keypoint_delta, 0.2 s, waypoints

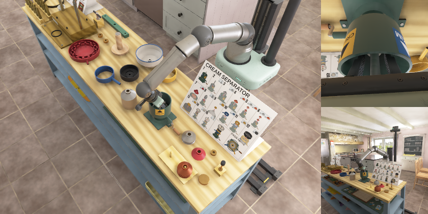R 1 1131 881, 34 88 32, -69 1 72, 40. Base. Camera 2049, 0 80 60, 100 0 0

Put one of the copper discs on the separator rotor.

R500495500 B500500500
